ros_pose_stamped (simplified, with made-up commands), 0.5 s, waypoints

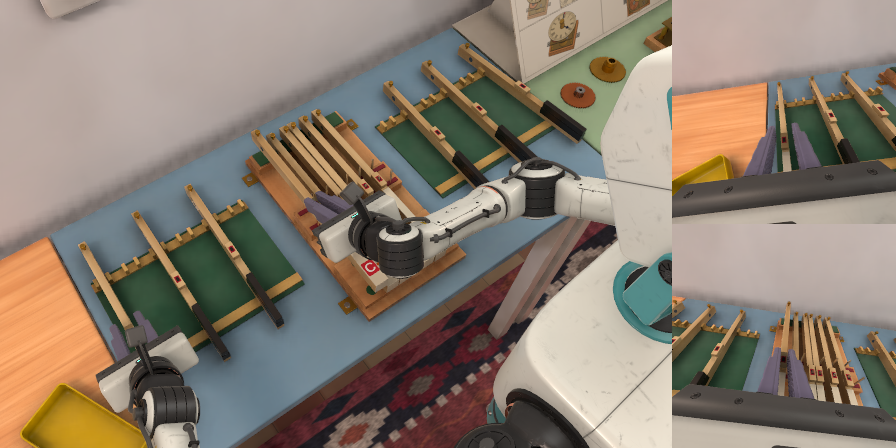R 556 95 974, 83 -6 -56, -7 -100 1, 13. L 578 461 935, 82 -6 -57, -7 -100 0, 30. Base. Camera 72 448 1870, 41 -33 -85, -63 -78 0
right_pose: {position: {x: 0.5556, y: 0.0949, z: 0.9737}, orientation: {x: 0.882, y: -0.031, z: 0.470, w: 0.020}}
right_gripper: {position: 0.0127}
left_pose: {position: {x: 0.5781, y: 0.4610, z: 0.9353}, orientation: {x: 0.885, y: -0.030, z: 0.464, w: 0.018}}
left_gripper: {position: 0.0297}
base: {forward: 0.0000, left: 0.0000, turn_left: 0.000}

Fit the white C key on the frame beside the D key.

right_pose: {position: {x: 0.5556, y: 0.0950, z: 0.9609}, orientation: {x: 0.882, y: -0.030, z: 0.470, w: 0.020}}
right_gripper: {position: 0.0002}
left_pose: {position: {x: 0.5818, y: 0.4633, z: 0.9251}, orientation: {x: 0.885, y: -0.030, z: 0.464, w: 0.018}}
base: {forward: -0.0003, left: -0.0001, turn_left: 0.000}
